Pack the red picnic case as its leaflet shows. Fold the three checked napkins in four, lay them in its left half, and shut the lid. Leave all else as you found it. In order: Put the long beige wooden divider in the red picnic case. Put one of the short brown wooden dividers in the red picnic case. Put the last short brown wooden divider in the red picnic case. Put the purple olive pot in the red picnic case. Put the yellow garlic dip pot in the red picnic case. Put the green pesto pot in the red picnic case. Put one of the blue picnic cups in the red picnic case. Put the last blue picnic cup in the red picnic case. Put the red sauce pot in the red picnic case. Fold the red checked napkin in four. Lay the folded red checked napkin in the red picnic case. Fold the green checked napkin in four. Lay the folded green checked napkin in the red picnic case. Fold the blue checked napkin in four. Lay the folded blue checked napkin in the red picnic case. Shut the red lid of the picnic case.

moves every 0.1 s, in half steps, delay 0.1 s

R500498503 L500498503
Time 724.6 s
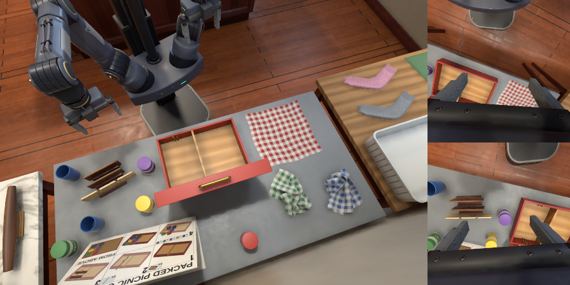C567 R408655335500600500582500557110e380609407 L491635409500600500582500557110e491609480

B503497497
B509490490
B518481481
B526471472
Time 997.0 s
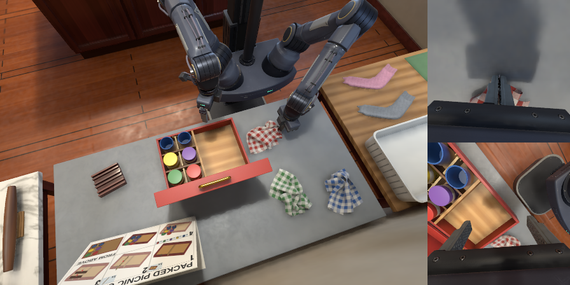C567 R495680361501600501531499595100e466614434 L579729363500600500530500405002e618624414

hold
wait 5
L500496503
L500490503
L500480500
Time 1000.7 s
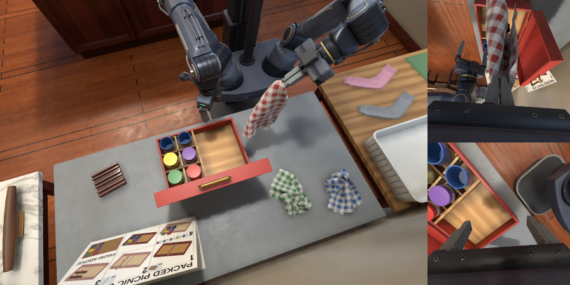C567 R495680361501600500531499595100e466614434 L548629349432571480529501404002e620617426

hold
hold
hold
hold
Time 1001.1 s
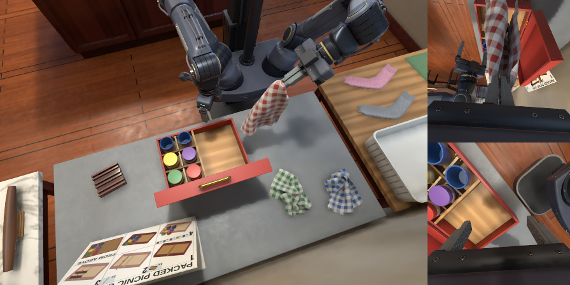C567 R495680361501600500531499595100e466614434 L548629349432571480529501404002e620617426

hold
hold
hold
hold
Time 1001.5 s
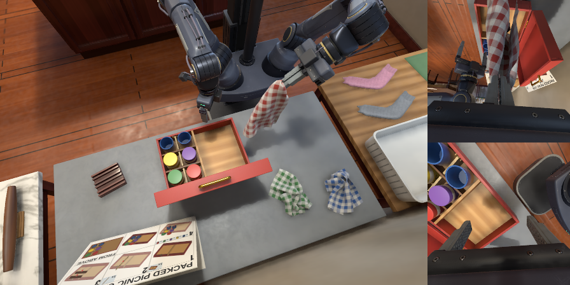C567 R495680361501600500531499595100e466614434 L548629349432571480529501404002e620617426

hold
hold
hold
hold
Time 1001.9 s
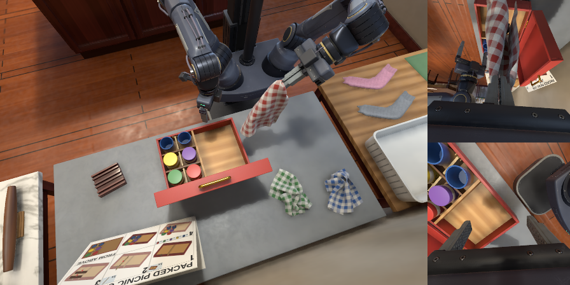C567 R495680361501600500531499595100e466614434 L548629349432571480529501404002e620617426

hold
hold
hold
hold
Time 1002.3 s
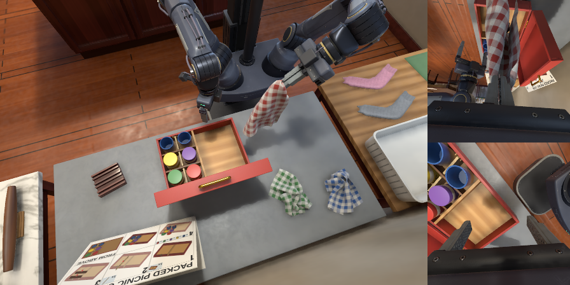C567 R495680361501600500531499595100e466614434 L548629349432571480529501404002e620617426

hold
hold
hold
hold
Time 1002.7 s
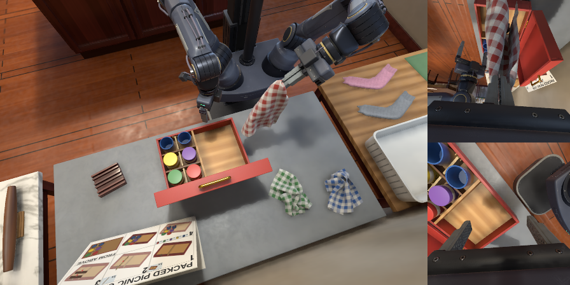C567 R495680361501600500531499595100e466614434 L548629349432571480529501404002e620617426

hold
hold
hold
hold
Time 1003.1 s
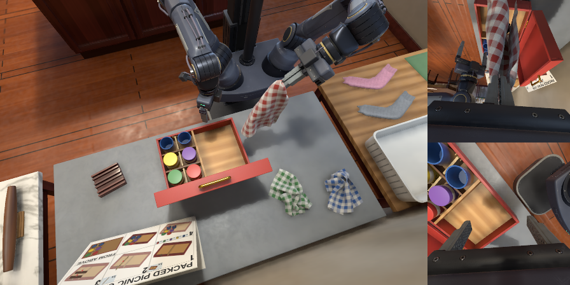C567 R495680361501600500531499595100e466614434 L548629349432571480529501404002e620617426

hold
hold
hold
hold
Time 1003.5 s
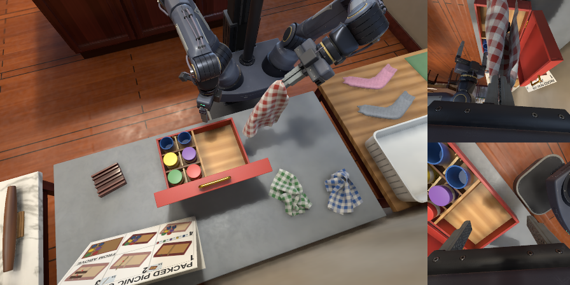C567 R495680361501600500531499595100e466614434 L548629349432571480529501404002e620617426

hold
hold
hold
hold
